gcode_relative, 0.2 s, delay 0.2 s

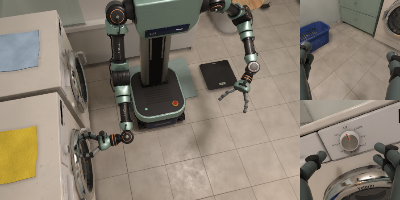R 535 -532 776, 0 -100 0, -97 0 -26, 84, tips 0 -51 146, 12 50 146, -12 50 146. L 459 321 748, 66 -64 -39, -72 -69 -9, 126, tips 0 75 145, 12 -74 147, -12 -74 147. Camera 977 -281 1979, -46 11 -88, 22 98 0

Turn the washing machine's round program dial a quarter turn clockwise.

T1 G91 G1 X0.8 Y-18.4 Z0.9 A0.0 B0.0 C0.0 S58.0
T1 M100 (thumb) 0.0 2.4 0.8
T1 M100 (index) 0.0 -6.2 0.0
T1 M100 (middle) 0.0 -6.2 0.0
